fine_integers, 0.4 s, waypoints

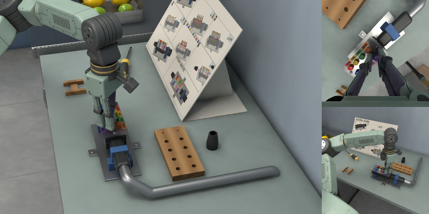R 645 -69 99, 0 0 -100, -69 -72 0, 13. Camera 521 -1103 905, 19 78 -60, 97 -24 0
64464,-6915,9922,-29110,11731,-4,1275

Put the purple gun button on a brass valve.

64431,-6829,9647,-29115,11728,-14,2796
